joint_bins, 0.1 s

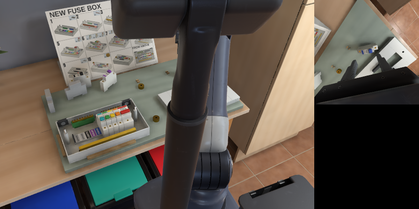R joints 21 41 62 0 77 5, 562 -191 133, 0 0 -100, -44 -90 0, 59. Torso joints 523. Camera -290 292 806, 66 -28 -70, -36 -93 3

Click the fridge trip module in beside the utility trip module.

129 130 128 129 126 130 137 128
